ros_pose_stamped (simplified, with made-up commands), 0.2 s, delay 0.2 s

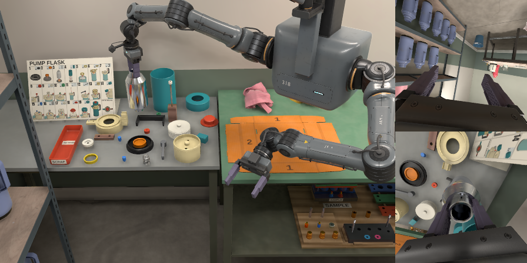R 238 -770 994, 0 -1 -100, -39 -92 1, 47. L 537 20 924, 92 0 -39, 0 100 0, 94. Base. Camera 1435 575 1876, -64 -52 -57, -62 79 -3
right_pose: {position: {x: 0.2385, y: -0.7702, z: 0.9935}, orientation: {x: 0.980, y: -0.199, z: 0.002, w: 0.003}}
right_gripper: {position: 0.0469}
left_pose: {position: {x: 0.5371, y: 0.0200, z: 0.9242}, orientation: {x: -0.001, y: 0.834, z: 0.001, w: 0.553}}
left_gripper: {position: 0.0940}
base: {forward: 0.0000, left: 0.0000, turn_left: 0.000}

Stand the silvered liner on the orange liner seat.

right_pose: {position: {x: 0.3123, y: -0.6954, z: 0.9965}, orientation: {x: 0.980, y: -0.198, z: 0.000, w: 0.001}}
right_gripper: {position: 0.0417}
left_pose: {position: {x: 0.5371, y: 0.0199, z: 0.9244}, orientation: {x: -0.001, y: 0.834, z: 0.001, w: 0.552}}
